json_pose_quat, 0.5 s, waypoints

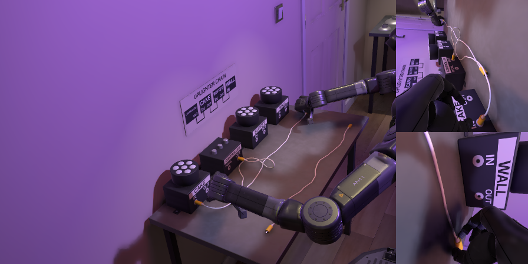R 597 -449 13, 1 -72 -69, 100 1 0, 8, tips 15 31 125, 15 64 126, 6 44 74, -10 40 66, -21 39 59. L 607 396 96, 71 -3 -70, 4 100 0, 15, tips 15 -26 124, 15 -68 125, 6 -43 74, -10 -40 66, -22 -39 60. Base. Camera -81 1257 962, 56 -68 -48, -81 -56 -14
{"right": {"position": [0.597, -0.449, 0.013], "rotation": [0.278, 0.647, 0.655, -0.274], "gripper": 0.008, "thumb": [0.015, 0.031, 0.125], "index": [0.015, 0.064, 0.126], "middle": [0.006, 0.044, 0.074], "ring": [-0.010, 0.040, 0.066], "little": [-0.021, 0.039, 0.059]}, "left": {"position": [0.607, 0.396, 0.096], "rotation": [0.386, 0.016, 0.922, -0.007], "gripper": 0.015, "thumb": [0.015, -0.026, 0.124], "index": [0.015, -0.068, 0.125], "middle": [0.006, -0.043, 0.074], "ring": [-0.010, -0.040, 0.066], "little": [-0.022, -0.039, 0.060]}, "base": [0.000, 0.000, 0.000]}

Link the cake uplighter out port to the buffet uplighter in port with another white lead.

{"right": {"position": [0.596, -0.449, 0.010], "rotation": [0.275, 0.649, 0.653, -0.276], "gripper": 0.000, "thumb": [0.015, 0.038, 0.125], "index": [0.016, 0.052, 0.125], "ring": [-0.010, 0.040, 0.065], "little": [-0.022, 0.040, 0.058]}, "left": {"position": [0.608, 0.396, 0.096], "middle": [0.006, -0.044, 0.074], "little": [-0.021, -0.039, 0.060]}}
